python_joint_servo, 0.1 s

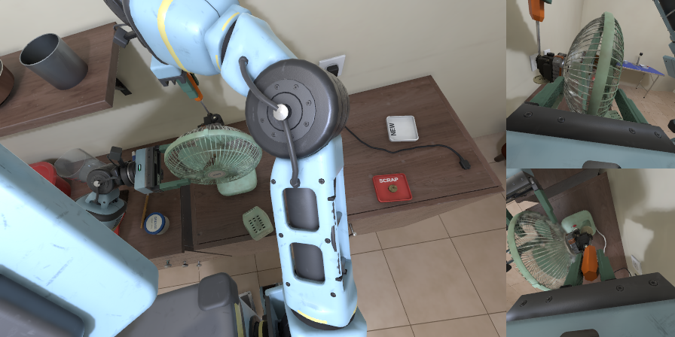R joints 151 16 -121 61 128 -93 140, 586 -160 404, 4 -1 -100, 97 -24 5, 25. L joints 67 18 -40 98 -72 57 -53, 476 -63 280, -11 -99 -7, -99 11 -3, 94. Torso joints 441. Base. Camera 168 -262 786, 42 5 -91, -26 -95 -18
right.servo_j([2.639, 0.278, -2.106, 1.057, 2.241, -1.619, 2.436])
right.gripper.move(0.025)
left.servo_j([1.175, 0.314, -0.703, 1.707, -1.254, 0.987, -0.922])
left.gripper.move(0.094)
torso.move(0.441)
base.move(0.000, 0.000, 0.000)

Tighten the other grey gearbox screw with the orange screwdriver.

right.servo_j([2.631, 0.273, -2.119, 1.053, 2.254, -1.618, 2.484])
right.gripper.move(0.000)
left.servo_j([1.176, 0.313, -0.703, 1.704, -1.252, 0.989, -0.924])
